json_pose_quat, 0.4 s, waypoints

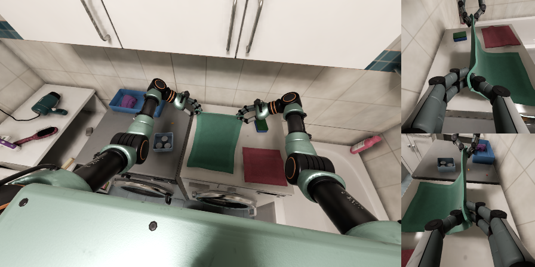R 638 -121 1040, 8 78 -62, 99 1 15, 0, tips 0 -8 146, 12 3 147, -12 4 148. L 639 102 1045, 10 -78 -61, -99 -1 -15, 0, tips 0 7 146, 12 -6 148, -12 -5 147. Base. Head 9 57. Camera 123 10 1640, 53 8 -84, 15 -99 0
{"right": {"position": [0.638, -0.121, 1.040], "rotation": [0.262, -0.609, -0.661, -0.352], "gripper": 0.000, "thumb": [0.000, -0.008, 0.146], "index": [0.012, 0.003, 0.147], "middle": [-0.012, 0.004, 0.148]}, "left": {"position": [0.639, 0.102, 1.045], "rotation": [0.259, 0.614, -0.656, 0.355], "gripper": 0.000, "thumb": [0.000, 0.007, 0.146], "index": [0.012, -0.006, 0.148], "middle": [-0.012, -0.005, 0.147]}, "base": [0.000, 0.000, 0.000], "head": [0.149, 1.001]}

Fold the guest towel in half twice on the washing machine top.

{"right": {"position": [0.641, -0.122, 1.040], "rotation": [0.260, -0.609, -0.661, -0.352], "thumb": [0.000, 0.021, 0.128], "index": [0.012, -0.018, 0.134], "middle": [-0.012, -0.021, 0.133]}, "left": {"position": [0.639, 0.103, 1.041], "rotation": [0.258, 0.615, -0.655, 0.355], "thumb": [0.000, -0.024, 0.126], "index": [0.012, 0.019, 0.133], "middle": [-0.012, 0.018, 0.134]}, "head": [0.147, 1.000]}
